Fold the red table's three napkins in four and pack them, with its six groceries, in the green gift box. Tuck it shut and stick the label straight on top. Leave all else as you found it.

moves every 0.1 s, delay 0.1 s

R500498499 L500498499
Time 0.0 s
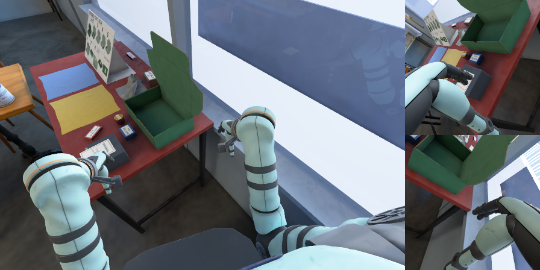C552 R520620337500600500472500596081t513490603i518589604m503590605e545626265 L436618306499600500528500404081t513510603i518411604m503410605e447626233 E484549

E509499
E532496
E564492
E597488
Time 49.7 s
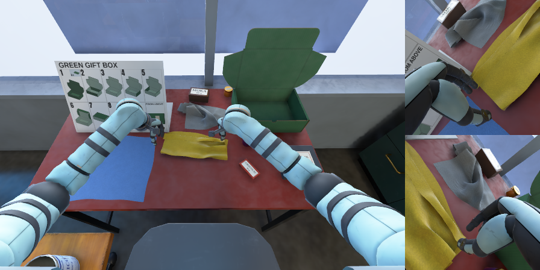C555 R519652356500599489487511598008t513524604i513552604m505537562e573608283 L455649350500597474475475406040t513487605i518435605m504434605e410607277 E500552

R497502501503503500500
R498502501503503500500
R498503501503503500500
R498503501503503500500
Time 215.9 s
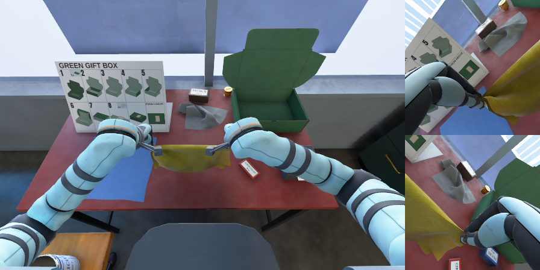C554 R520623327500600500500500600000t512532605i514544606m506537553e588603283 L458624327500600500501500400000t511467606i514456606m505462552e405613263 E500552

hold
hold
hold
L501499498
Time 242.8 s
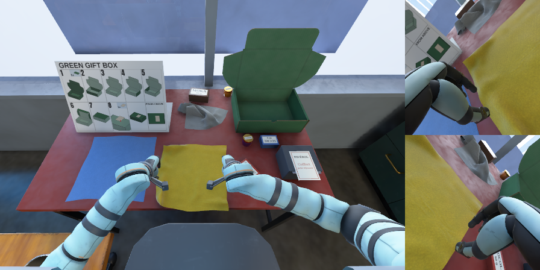C554 R521658320500600501499499600019t513518604i512561605m506537562e590614266 L458658320500600502499502400018t513482604i513439606m505464562e415623235 E500552

hold
R500500498500501500500 L500501499
R499502499 L501502501
R498503500 L502504502501500501500
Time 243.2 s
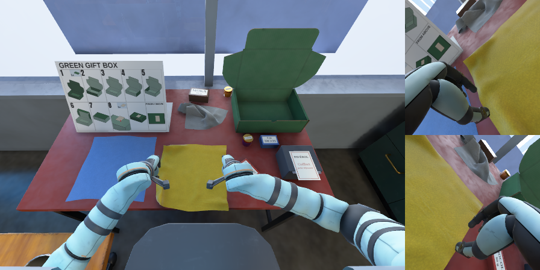C554 R521658321500600501499499600019t513518604i512561605m506537562e590614266 L458658320500600502500502400018t513482604i513439606m505464562e416624235 E500552

R498505500 L502505502
R499506499501500500500 L501506502
R499506499 L501506501
R500506499 L500506500
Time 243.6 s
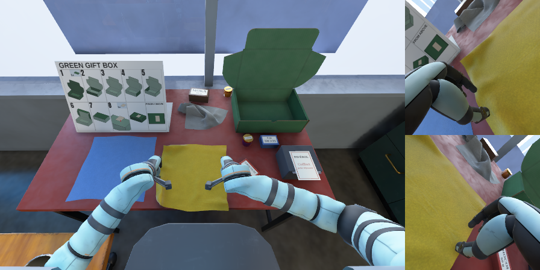C554 R520661321500600502500498600019t513518604i512561605m506537562e589614266 L459662321499600502500502400018t513482604i513439606m505464562e416624236 E500552

R500505499 L500506499
R500504499 L500505499
R500503499 L500503499
hold
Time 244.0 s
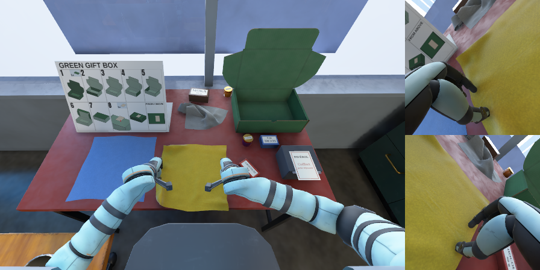C554 R520664321500600502500498600019t513518604i512561605m506537562e588615266 L459665322500600503500503400019t513483604i513439606m505464562e416624236 E500552

L500501499t500499500
hold
hold
Rt500506500i500495500 Lt501495501i500507500
Rt500511500i501489500 Lt500490501i500512500
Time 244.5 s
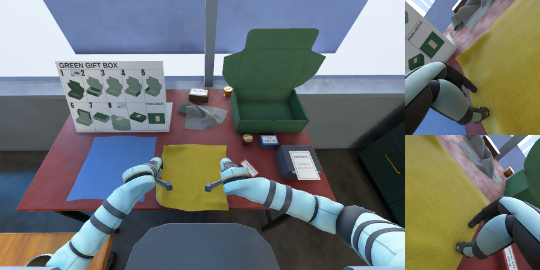C554 R520665321500600502500498600018t513518604i512561605m506537562e588615266 L459665322500600502500502400018t512482604i513439606m505464562e416624237 E500552

Rt501505499i501496499 Lt500493500i500508500
Rt501516495i502485495m500500498 Lt502484496i502515496m500500499
Rt503527488i504475488m500500497 Lt503472489i505526488m500500497
Rt504532485i506471485 Lt504468485i506530484
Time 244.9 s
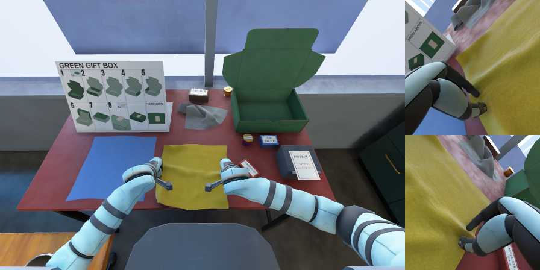C554 R520665321500600502500498600000t513530602i514549603m506537562e588615266 L459665322500600502500502400000t513471604i514453604m506464562e416624237 E500552

Rt503524488i504479488m500500497 Lt499506502i499493503m500500501
Rm500500497 Lt500504502i499496502
Rt503524487i504477487 Lt502493498i501507497m500499500
Rm500500497 Lt501502501i500498501m500500501
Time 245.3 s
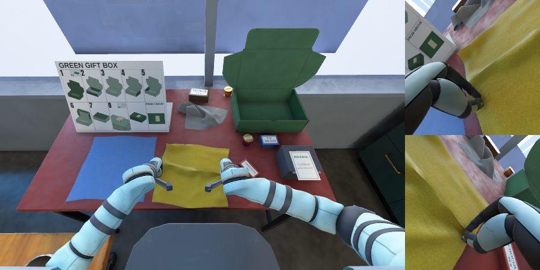C554 R520665321500600502500498600000t513535602i514546602m506537558e588615266 L459665322500600502500502400000t512467603i514456604m506464562e416624236 E500552

Ri504476487 Lt501494498i501506498m500500499
Rt503523488i504477488m500500498 Lt500505502i499494502m500500501
Rt502521490i503480489m500500498 Lt500506503i499494502
Rt502520491i503481491m500500498 Lt501507503i499493502
Rt502517493i503484493 Lt501507502i499494501
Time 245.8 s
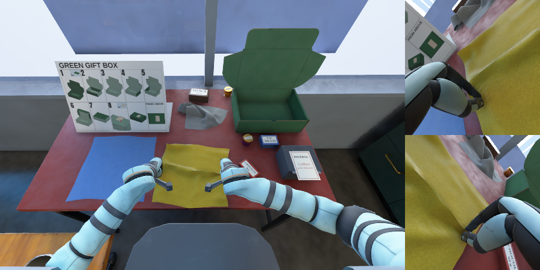C554 R520665321500600502500498600000t513534602i514545603m506537555e588615266 L459665322500600503500503400000t512467603i514455604m506463562e416624236 E500552

Rt501515494i502486494m500501498 L500499499t501508502
Ri503485493 Li499497501
Rt502516493 Lt500507501i500499500
R500499499 Li500501500
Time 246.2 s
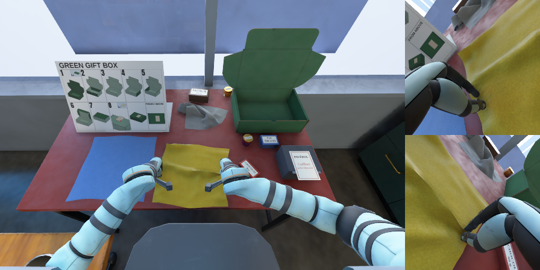C554 R520665321500600502500498600000t513534603i515545604m506538553e588615266 L459665322500600503500503400001t513470605i513450605m506463562e416624236 E500552

hold
Rt502515494i503486494 Lt500504501i500502500
Rt502511496i502489496 Lt500495500i501505500
Rt501509497i501491497 Lt500494500i501506500
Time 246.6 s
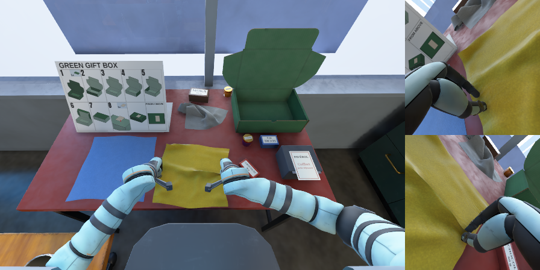C554 R520665321500600502500498600000t513534603i514545604m506538552e588615266 L459665322499600502500502400003t513473605i513450606m506463562e416624236 E500552

Rt501508497i501492497 Lt500493499i501506499
Rt501508498i501493498 L500500500t500493499i501506499
Rt501507498i501494498 Lt500494500i501505499
Lt500495500
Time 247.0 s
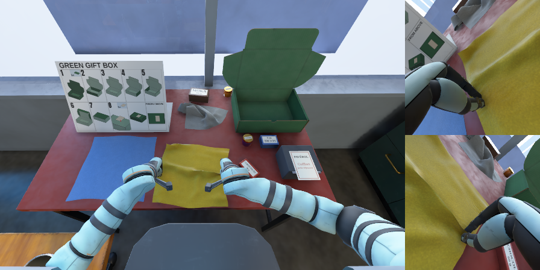C554 R520665321500600502500498600000t513533603i514545604m506538552e588615266 L459665322499600502500502400000t513467605i514456606m506463562e416624237 E500552

Lt500494499i501505498
hold
Rt501506498i501495498 Lt501491497i501508497m500500498
Lt501489496i501510496m500500497
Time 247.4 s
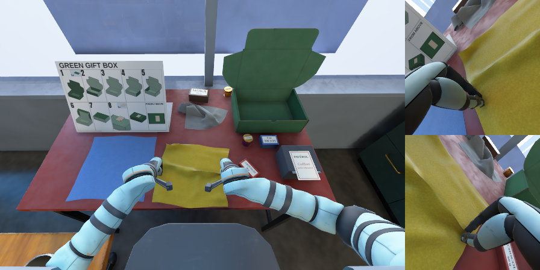C554 R520665321500600502500498600000t513533603i514545604m506538552e588615266 L459665322499600502500502400000t512465605i515457605m506463561e416624237 E500552

hold
Lm500500497
Lm500500497
hold
Lm500500497
R500497500 L500497499
R500494500 L500494499m500500498
